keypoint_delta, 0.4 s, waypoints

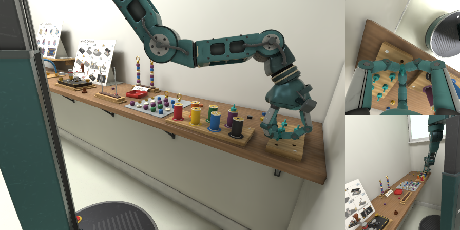R 294 235 460, 0 100 0, -81 0 58, 12, tips 0 -15 135, 12 7 136, -12 7 135. Base. Camera 278, 1 36 93, 100 -3 0

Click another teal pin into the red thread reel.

R456443532490500507510500493t500508495i488493491m511493492 B500500500
